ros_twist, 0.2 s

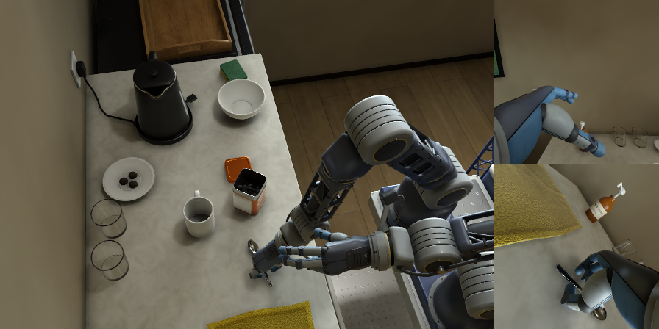R 636 -53 8, 4 1 -100, 97 25 4, 13, tips 14 21 91, 14 58 92, 5 36 62, -8 33 56. L 608 49 417, 62 -56 -55, -78 -46 -42, 81, tips 13 11 103, 20 -89 104, 5 -89 105, -8 -34 56. Camera 769 359 1178, -11 -54 -84, -98 18 1

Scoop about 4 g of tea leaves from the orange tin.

right_twist: {linear: {x: -0.001, y: 0.000, z: -0.026}, angular: {x: 0.00, y: 0.00, z: 0.00}}
right_gripper: {position: 0.014}
right_thumb: {thumb_x: 0.000, thumb_y: 0.000, thumb_z: 0.000}
right_index: {index_x: 0.000, index_y: 0.000, index_z: 0.000}
right_middle: {middle_x: 0.000, middle_y: 0.000, middle_z: 0.000}
right_ring: {ring_x: 0.000, ring_y: 0.000, ring_z: 0.000}
left_twist: {linear: {x: 0.000, y: 0.000, z: 0.000}, angular: {x: 0.00, y: 0.00, z: 0.00}}
left_gripper: {position: 0.081}
left_thumb: {thumb_x: 0.000, thumb_y: 0.000, thumb_z: 0.000}
left_index: {index_x: 0.000, index_y: 0.000, index_z: 0.000}
left_middle: {middle_x: 0.000, middle_y: 0.000, middle_z: 0.000}
left_ring: {ring_x: 0.000, ring_y: 0.000, ring_z: 0.000}
